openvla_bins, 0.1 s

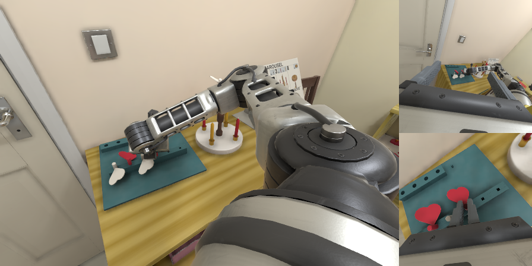R -157 57 623, -8 24 97, 99 -7 10, 10. L -346 26 -60, 9 -45 89, 98 -13 -16, 110. Base. Head -58 37. Camera 485, 0 -80 -60

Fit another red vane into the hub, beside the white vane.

128 126 126 128 128 128 1 128 128 128 128 128 128 255 128 128 128 128 128
